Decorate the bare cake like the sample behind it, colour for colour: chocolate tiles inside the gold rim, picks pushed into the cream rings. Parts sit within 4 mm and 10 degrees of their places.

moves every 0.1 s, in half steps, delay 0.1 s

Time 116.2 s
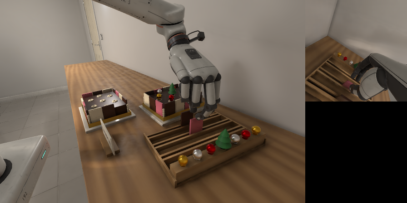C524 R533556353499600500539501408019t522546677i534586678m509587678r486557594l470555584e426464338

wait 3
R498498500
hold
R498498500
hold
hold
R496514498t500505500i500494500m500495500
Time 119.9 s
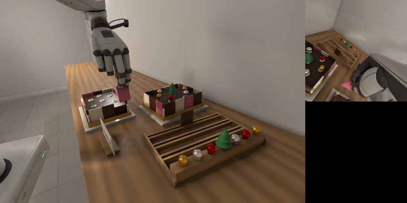C524 R469540386501600499549499413001t521554676i534576678m509577677r485560580l469560573e390450331

hold
hold
hold
R500500498
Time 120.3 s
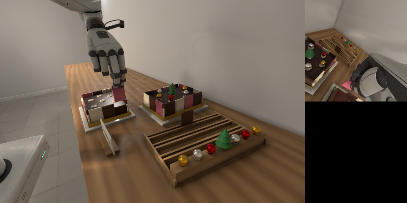C524 R466540387500600500550500413001t521554676i534576678m509577677r485560580l469560573e390450331

hold
R500500498
hold
R500500498
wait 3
R500512504496504500500
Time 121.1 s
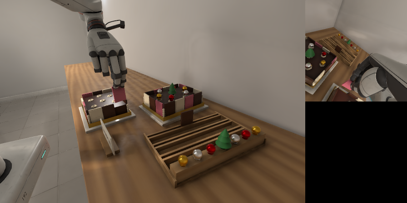C524 R467541387500600500550500413001t521554676i534576678m509577677r485560580l469560573e390450331

R497524510492506501500
R495524508492504501500
R496516500
R496510496
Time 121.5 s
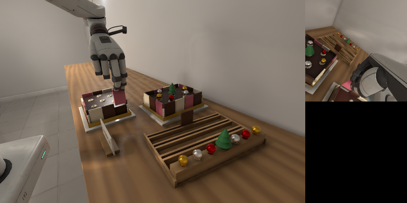C524 R466545388499600496547497412001t521554676i534576678m509577677r485560580l469560573e393451336

R496512496502500500500
R496524498
R498536498
R500542500
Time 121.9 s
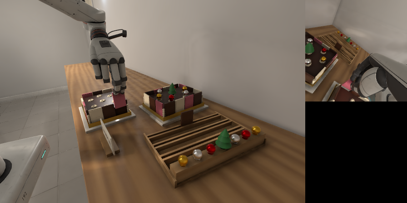C524 R466549388499600496547497412001t521554676i534576678m509577677r485560580l469560573e393451336

R500542502
R498536502
R500526500
R500516498
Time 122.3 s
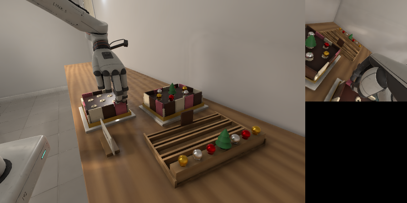C524 R465558389499600496547497412001t521554676i534576678m509577677r485560580l469560573e395453340

R500508498
hold
hold
R498508496
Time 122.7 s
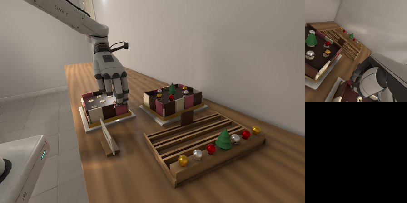C524 R466560389499600496547497412001t521554676i533576678m509577677r485560580l469560573e396453340

R498510496
R498510498
hold
hold
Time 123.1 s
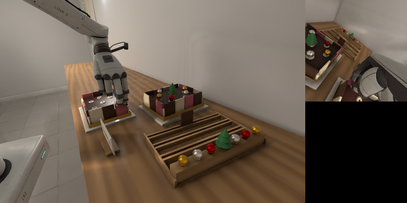C524 R466560389499600496547497412001t521554676i533576678m509577677r485560580l469560573e396453340

hold
R500502496t501505499i500498500m500498500
R500498496t499500500i500499500m500499500
R498498498t500499500i500501500m500501500
R498498498t500499499i500502499m500502499
Rt500498500i500503500m500503500
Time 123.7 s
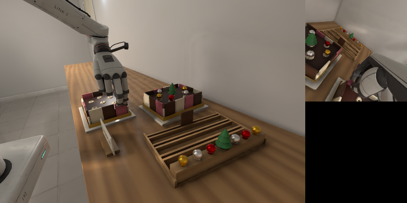C524 R466560389499600496547497412003t521552677i534576678m509577677r485560580l469560573e396453340

R500494496t500498500i500503500m500503500
R500474498t500494500i500508500m500506500r500500504l501497503
R504452496t500496500m500506501r500498505l500498504
R527438486500502500500i500506500r501496506l501497508
